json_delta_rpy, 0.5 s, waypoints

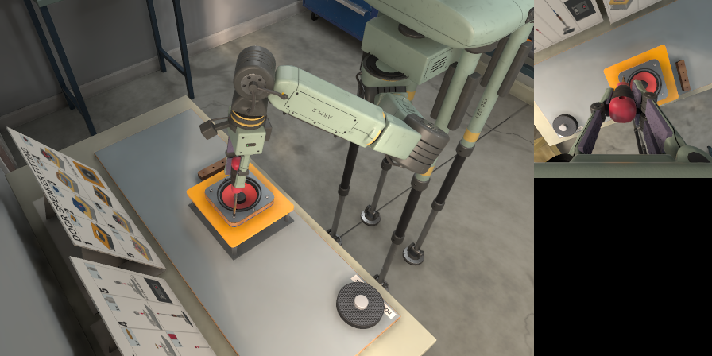R 732 51 239, 15 -7 -99, -37 -93 1, 28. Base. Camera 1057 568 921, -40 -52 -75, -79 61 0

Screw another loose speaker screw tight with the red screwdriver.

{"arm": {"position": {"x": 0.5, "y": -0.2, "z": 7.2}, "rotation": {"roll": -0.4, "pitch": 0.7, "yaw": 5.0}, "grip": 0.16}, "base": {"forward": -0.1, "left": -0.1, "turn_left": 0.0}}
